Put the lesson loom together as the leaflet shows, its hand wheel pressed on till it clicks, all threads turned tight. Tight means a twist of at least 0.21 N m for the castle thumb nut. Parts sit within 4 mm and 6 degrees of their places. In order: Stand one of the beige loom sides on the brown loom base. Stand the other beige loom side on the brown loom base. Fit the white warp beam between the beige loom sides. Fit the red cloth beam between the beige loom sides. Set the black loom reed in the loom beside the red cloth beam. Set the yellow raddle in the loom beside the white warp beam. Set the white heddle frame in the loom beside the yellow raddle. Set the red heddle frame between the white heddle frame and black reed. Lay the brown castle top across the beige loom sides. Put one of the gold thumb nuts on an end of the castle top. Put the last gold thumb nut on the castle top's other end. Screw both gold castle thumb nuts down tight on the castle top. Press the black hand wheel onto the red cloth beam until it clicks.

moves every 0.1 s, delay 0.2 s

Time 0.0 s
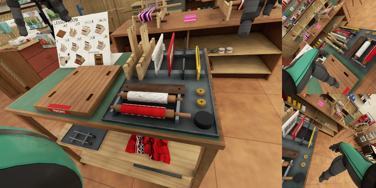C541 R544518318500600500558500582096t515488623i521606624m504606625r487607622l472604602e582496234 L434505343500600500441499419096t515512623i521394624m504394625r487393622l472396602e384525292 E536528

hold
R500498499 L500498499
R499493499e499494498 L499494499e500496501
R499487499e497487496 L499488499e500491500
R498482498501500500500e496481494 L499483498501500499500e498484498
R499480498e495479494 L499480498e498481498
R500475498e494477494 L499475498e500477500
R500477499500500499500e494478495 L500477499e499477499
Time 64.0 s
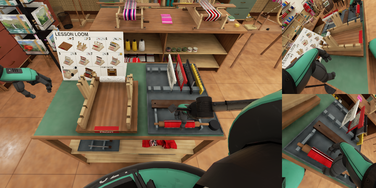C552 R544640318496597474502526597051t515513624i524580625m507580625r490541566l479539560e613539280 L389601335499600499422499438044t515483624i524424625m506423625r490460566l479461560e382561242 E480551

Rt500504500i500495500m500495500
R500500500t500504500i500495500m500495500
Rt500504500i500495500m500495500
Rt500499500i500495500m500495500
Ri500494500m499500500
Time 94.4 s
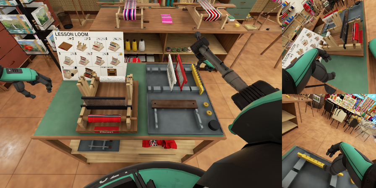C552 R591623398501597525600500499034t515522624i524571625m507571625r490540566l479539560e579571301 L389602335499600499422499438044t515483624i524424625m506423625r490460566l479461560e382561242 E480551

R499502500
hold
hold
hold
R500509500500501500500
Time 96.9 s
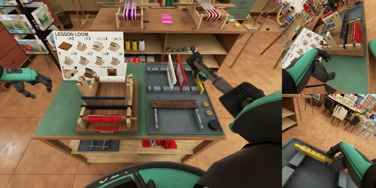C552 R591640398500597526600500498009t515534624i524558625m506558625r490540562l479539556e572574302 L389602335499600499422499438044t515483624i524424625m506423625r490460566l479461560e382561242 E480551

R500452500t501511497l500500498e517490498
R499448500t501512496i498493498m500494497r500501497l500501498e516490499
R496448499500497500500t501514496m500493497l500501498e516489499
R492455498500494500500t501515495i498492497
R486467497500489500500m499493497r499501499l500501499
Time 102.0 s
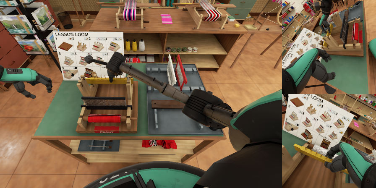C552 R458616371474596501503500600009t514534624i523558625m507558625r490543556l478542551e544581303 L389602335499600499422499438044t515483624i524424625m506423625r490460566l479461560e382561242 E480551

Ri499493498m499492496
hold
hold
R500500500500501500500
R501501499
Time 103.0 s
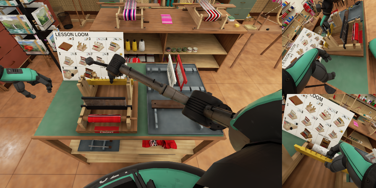C552 R458617370474596501504500600009t514534624i523558625m506558625r490543556l478542551e544581302 L389602335499600499422499438044t515483624i524424625m506423625r490460566l479461560e382561242 E480551

R500505500
R500505500
R500505500499500500500
R500505500
R500505500
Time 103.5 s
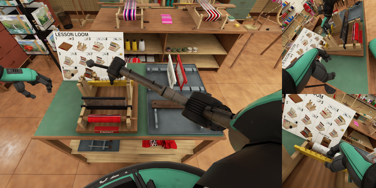C552 R458620371474596501504500600009t514534624i523558625m506558625r490543556l478542551e544582301 L389602335499600499422499438044t515483624i524424625m506423625r490460566l479461560e382561242 E480551

R500505500
R500505500499500500500
R501504500
R501505500
R501504500
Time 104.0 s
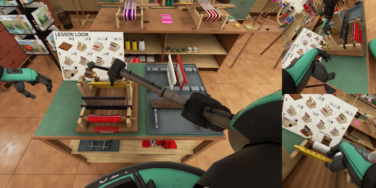C552 R458623371474597500504502600009t514534624i523558625m506558625r490543556l478542551e543582301 L389602335499600499422499438044t515483624i524424625m506423625r490460566l479461560e382561242 E480551

R500502500
hold
hold
R500500500
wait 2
R500500500
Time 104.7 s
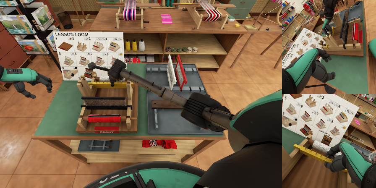C552 R458624371474596499504502600009t514534624i523557625m506558625r490543556l478542551e543582301 L389602335499600499422499438044t515483624i524424625m506423625r490460566l479461560e382561243 E480551

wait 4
Rt501510497i500496498m499495497
R500501500t500503499i500499499m500498499
Rt500499500i500501500m500501500
Rt500499500i499501500m500501500
R500501499t500498500i500502500m500502500
Rt500498500i500503500m500503500
Rt500494500i500507500m500507500r500499502l500499501
Rt501495500i500507500r500499504
Rt501497500r500499503l501498505
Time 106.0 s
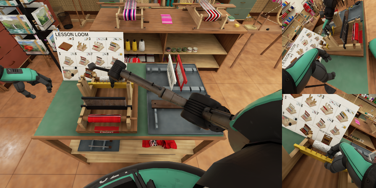C552 R458625371474597499504502600016t514530625i523561625m506561625r490542556l478542551e543583301 L389602335499600499422499438044t515483624i524424625m506423625r490460566l479461560e382561242 E480551

Rr500499506l501499503
Rm500501500
Rr500499505l500500502
hold
Rr500500503
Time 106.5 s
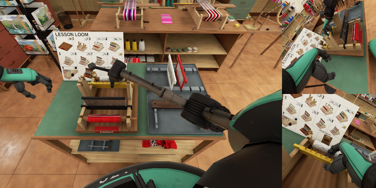C552 R458625371474597499504502600025t515526625i523567625m506567625r490540563l479540555e543583301 L389602335499600499422499438044t515483624i524424625m506423625r490460566l479461560e382561242 E480551

Rl500500502
Rr500500502
R499496501
R499491501l501500501
R498480502l501500501
R499469504500499501500t500499500i500501500m500501500r500500499
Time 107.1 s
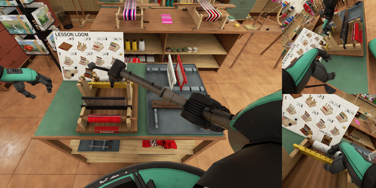C552 R458624371474597499504502600026t515526625i523567625m506567625r490540567l478539558e543582301 L389602335499600499422499438044t515483624i524424625m506423625r490460566l479461560e382561243 E480551

R505461508501501502500
R515459511501503502500
R527464515501507502500
R539471518501511502500e521493506
R546480519500514502500e525495504
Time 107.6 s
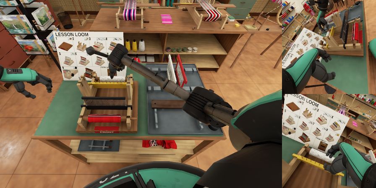C552 R461607375471596501506501600027t515525625i523568625m506568625r490540566l479539559e545580304 L389602336499600499422499438044t515483624i524424625m506423625r490460566l479461560e383561243 E480551

R549484519500516501500
R547490516500517501500
R543493515501518501500
R539498512501519500500
R536500510501520500500
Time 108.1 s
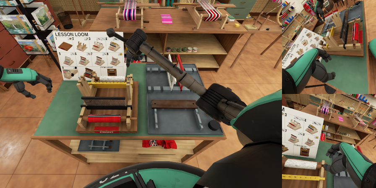C552 R485598384470595510533501594027t515525625i523568625m506568625r490540566l479539559e556578305 L389602335499600499422499438044t515483624i524424625m506423625r490460566l479461560e382561242 E480551

R533502509501520500500
R532503509501520500500
R532504509501519500500
R531503509501519500500e504498501
R531503508501519500500
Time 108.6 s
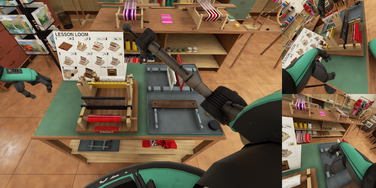C552 R503599389475594521563500577027t515525625i523568625m506568625r490540566l479539559e560579303 L389602335499600499422499438044t515483624i524424625m506423625r490460566l479461560e382561242 E480551

R532503509501520500500
R532503508500520500500
R531503509500520500500
R531503509501519500500
R531503509501519500500
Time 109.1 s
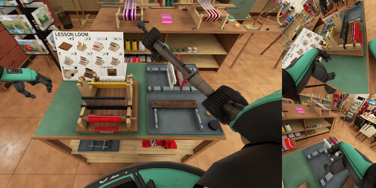C552 R520601394483594530586500551027t515525625i523568625m506568625r490540566l479539559e560578303 L389602335499600499422499438044t515483624i524424625m506423625r490460566l479461560e382561242 E480551

R531503509501519500500
R531503509501520500500
R529506508501519500500
R528511508501518500500e497494506
R524518506501515500500
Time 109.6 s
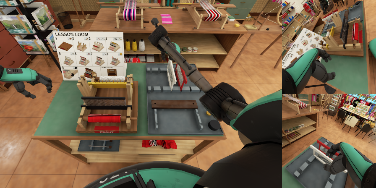C552 R536602398494593535598500519027t515525625i523568625m506568625r490540566l479539559e559577305 L389602335499600499422499438044t515483624i524424625m506423625r490460566l479461560e382561242 E480551

R519521505501511500500
R511520503500507500500
R504516501
R500509500
hold
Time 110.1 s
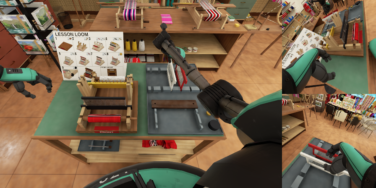C552 R546612401501593536600500498027t515525625i523568625m506568625r490540566l479539559e556575307 L389602335499600499422499438044t515483624i524424625m506423625r490460566l479461560e382561242 E480551

hold
hold
hold
R501509499501500500500
R501518499501500501500t500504500i500498500m500498500
R501522499t500506500i500496500m500496500
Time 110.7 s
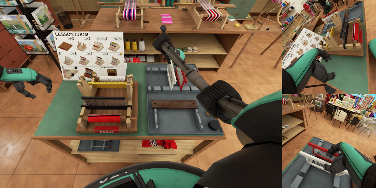C552 R546613401501593537600500498027t515525625i523568625m506568625r490540566l479539559e556576307 L389602335499600499422499438044t515483624i524424625m506423625r490460566l479461560e382561242 E480551

R501518500m500496500
R500511499t500505500i500496500m500496500
Rt500505500i500496500m500496500
R500500500t500505500i500496500m500496500
Rt500505500i500496500m500496500
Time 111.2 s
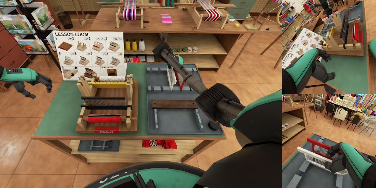C552 R546622401500593537600501498016t515532625i524563625m506563625r490540566l479539559e555578305 L389602335499600499422499438044t515483624i524424625m506423625r490460566l479461560e382561242 E480551

Rt500505500i500496500m500496500
Rt500505500i500496500m500496500
Ri500495500m500495500
Rt500504498i500499499m500499499
Rt501510496i499497498m500497498r500500498l500500499
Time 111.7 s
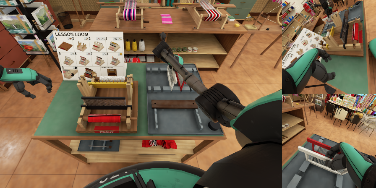C552 R546622401500593537600501498005t515538625i524558626m506558625r490540566l479539559e555578305 L389602335499600499422499438044t515483624i524424625m506423625r490460566l479461560e382561242 E480551

Rt502517494i499495498m500495497r500500497l500500497
R500499500t502516494i499493498m500493497r500500497
R500496500r500500497l501500497
R500492499i498492497r500500497l501501498
R500483499r500500497l501501498
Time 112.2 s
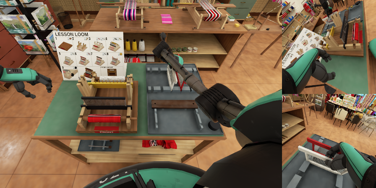C552 R546622401500593537600501498003t515540624i524558625m507558625r490540563l479539557e555578305 L389602335499600499422499438044t515483624i524424625m506423625r490460566l479461560e382561242 E480551

R500474500r500500497l500500498
R500462501
R500455500500499500500r500501497l500500498e507489507
R498450498500497500500e509488507
R495450496500495500500e508489507
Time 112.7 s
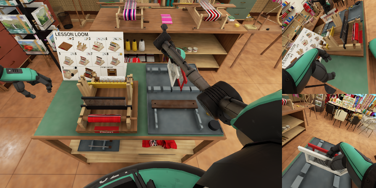C552 R546609401500593537600501498003t515540624i523558625m507558625r490540559l479540553e556576306 L389602335499600499422499438044t515483624i524424625m506423625r490460566l479461560e382561242 E480551

R492456493500491500500r500501498l500501499 L500500499
R488463491500487500500
R485471488500484500500
R483477487500482500500r499502499l500501499
R482481486500481500500
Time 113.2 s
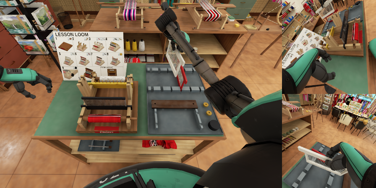C552 R542587398494593537599501514003t515540624i523558625m507558625r490541556l478541551e561572308 L389602335499600499422499438044t515483624i524424625m506423625r490460566l479461560e382561242 E480551

R481482486500480500500
R482482486500480500500
R482482486500480500500
R482483486500480500500e511497498
R481482486500480500500
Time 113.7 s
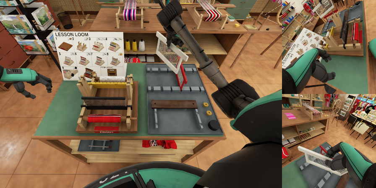C552 R532578391482593534589500546003t515540624i523558625m507558625r490543556l478542551e567573305 L389602335499600499422499438044t515483624i524424625m506423625r490460566l479461560e382561242 E480551

R481483486499480500500
R480483486499480500500
R478483486500480501500
R475484485500480501500
R469486483500481500500
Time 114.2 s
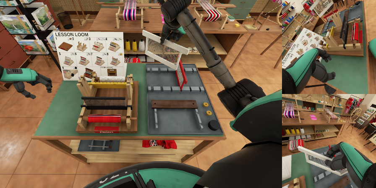C552 R521569383472593525567500575003t515540624i523558625m507558625r490543556l478542551e571572305 L389602335499600499422499438044t515483624i524424625m506423625r490460566l479461560e382561242 E480551

R463488482500481500500
R457491481500482501500t502514495m499492496e486498507
R452493481500484501500
R449496480500486500500
R447498480500487500500
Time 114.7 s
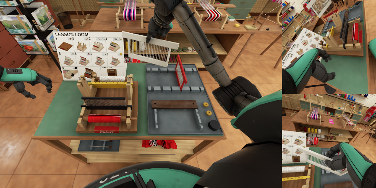C552 R503563374465593515539500592003t515539624i523558625m507558625r490543556l478542551e567572307 L389602335499600499422499438044t515483624i524424625m506423625r490460566l479461560e382561242 E480551

R446500480500487500500
R446500480500488501500
R448502480500489501500
R450503482500489501500e473497503
R456506484500490500500
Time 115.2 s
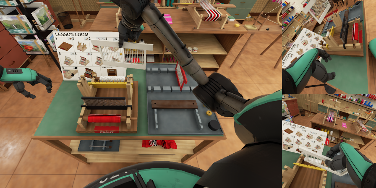C552 R475562364463593507517500599003t515539624i523558625m506557625r490543556l478542551e553572310 L389602335499600499422499438044t515483624i524424625m506423625r490460566l479461560e382561242 E480551

R464509487500492500500
R475512491500495501500
R485512494500497501500
R494509497
R499505499
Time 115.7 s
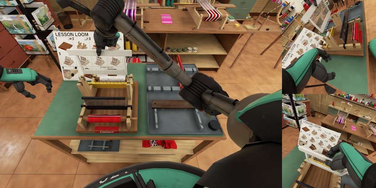C552 R456567357462593501503500600003t515539624i523558625m506557625r490543556l478542551e541571311 L389602335499600499422499438044t515483624i524424625m506423625r490460566l479461560e383561242 E480551

hold
R500501500
hold
hold
hold
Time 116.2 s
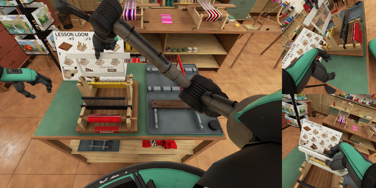C552 R455569357462592501502500600003t515539624i523558625m506557625r490543556l478542551e541573310 L389602335499600499422499438044t515483624i524424625m506423625r490460566l479461560e382561242 E480551

R501503499500499500500
R501509498
R502518498500499501500
R502525499500499501500
R501533499
R500537499
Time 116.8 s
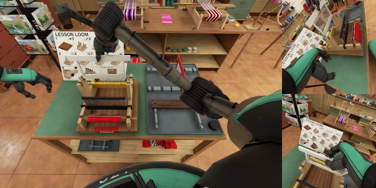C552 R455573357462592500501500600003t515539624i523558625m506557625r490543556l478542551e543575308 L389602335499600499422499438044t515483624i524424625m506423625r490460566l479461560e382561242 E480551

R500536499
R500531500e510508492
R500522500
R501513500
R500505500
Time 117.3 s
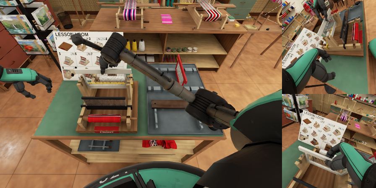C552 R455590356461592500501500600003t515539624i523558625m506557625r490543556l478542551e548581303 L389602335499600499422499438044t515483624i524424625m506423625r490460566l479461560e382561242 E480551

hold
hold
hold
hold
R501500499
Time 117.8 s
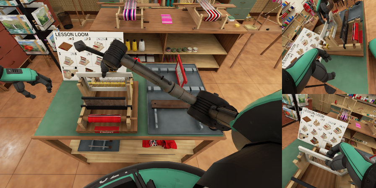C552 R455594357461592500501500600003t515539624i523558625m506557625r490543556l478542551e549582302 L389602335499600499422499438044t515483624i524424625m506423625r490460566l479461560e382561242 E480551

R501502499
R500504499
R500505500
R500505500t501514495m499493497
R500505500
R500505499501500500500
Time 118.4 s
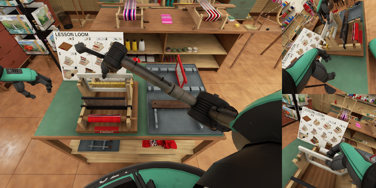C552 R455596356461592500501500600003t515539624i523558625m506557625r490543556l478542551e549582301 L389602335499600499422499438044t515483624i524424625m506423625r490460566l479461560e382561242 E480551

R500505499
R501505499502500500500
R500505499
R500505499502500500500
R500505499502500500500
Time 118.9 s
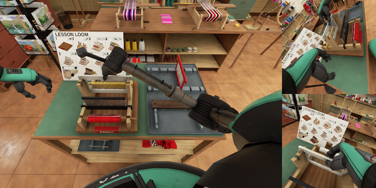C552 R455599356461592502501498600003t515539624i523558625m506557625r490543556l478542551e550583300 L389602335499600499422499438044t515483624i524424625m506423625r490460566l479461560e382561242 E480551

R500505499502500500500
R500505499502500500500
R500504499
hold
hold
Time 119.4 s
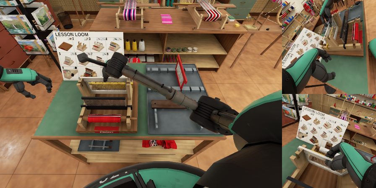C552 R455601356461592505501495600003t515539624i523558625m506557625r490543556l478542551e551584299 L389602335499600499422499438044t515483624i524424625m506423625r490460566l479461560e382561242 E480551

Rt500507498i500496499m500496499
Rt500499500i500499500m500499500
Ri500501500m500501500
Rt500498500i499502500m500502500
Rt500498500i500502500m500502500
Rt500497500i500503500m500503500
Rt500493500i500505500m500506500r500499504l500498503
Rm500504500l500499503
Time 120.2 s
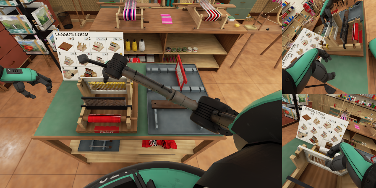C552 R455602356461592505501495600008t515537624i523561626m506560625r490543556l478542551e551584299 L389602335499600499422499438044t515483624i524424625m506423625r490460566l479461560e382561242 E480551

Rt500495500i500502500r500498507l501498506
Rl500500504
Rr500501503l500500503
Rr500500502l500500502
Rr500500502
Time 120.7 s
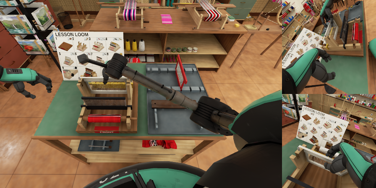C552 R455602356461592505501495600019t515530624i523565625m506565625r490541563l478540557e551584299 L389602335499600499422499438044t515483624i524424625m506423625r490460566l479461560e382561242 E480551

Rr500499503
Rr500499501l501500501
R500497500r500499501
R500492500l501499501
R502483500500501500500t500496500i500504500m500504500
R506473501500502500500
R514469502500505500500
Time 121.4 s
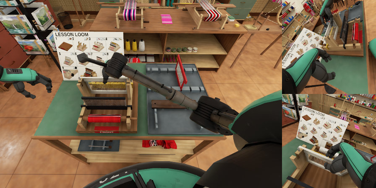C552 R455600356461592505501495600020t515530624i523565625m506565625r490540566l479540559e551584299 L389602335499600499422499438044t515483624i524424625m506423625r490460566l479461560e382561242 E480551

R525472505499509500500e509493507
R536481507499513500500
R545490510498516500500
R550498510498517500500
R552500511498518500500
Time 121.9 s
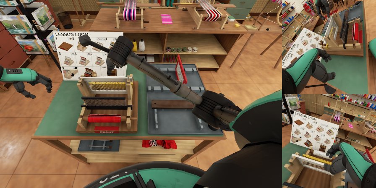C552 R465588358462592509513495599027t515526624i523569626m506568625r490540566l479539559e554581302 L389602335499600499422499438044t515483624i524424625m506423625r490460566l479461560e383561242 E480551

R552501511498519500500
R551501512498519500500e522498494
R549502513499519499500e521497495
R547503515499519499500e518497496
R545504516499519500500
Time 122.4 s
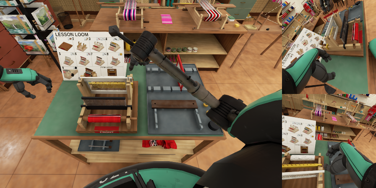C552 R491587363465592518543499590027t515526624i523569626m506569625r490540566l479539559e565582297 L389602335500600499422499438044t515483624i524424625m506423625r490460566l479461560e382561242 E480551

R543506518499519500500
R541507519499519499500
R539508520499518499500
R538508522500518500500
R537509523500519500500e503496503
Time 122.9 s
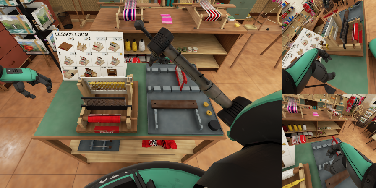C552 R514589372473592527571501571027t515526624i523569626m506569625r490540566l479539559e572581295 L389602335499600499422499438044t515483624i524424625m506423625r490460566l479461560e382561242 E480551

R536510522500519499500
R536509522500519499500
R536510522500519500500
R536510523500518500500
R536509523500518499500
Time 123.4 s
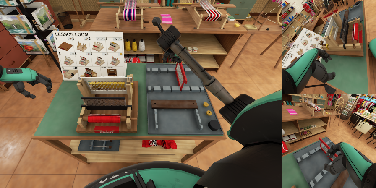C552 R534594383483593533590501544027t515526624i523569626m506569625r490540566l479539559e573580296 L389602335499600499422499438044t515483624i524424625m506423625r490460566l479461560e382561242 E480551

R536510523500519499500
R534513522501518500500e493492511
R531519520501516500500
R525524516500513499500
R517527511500509499500
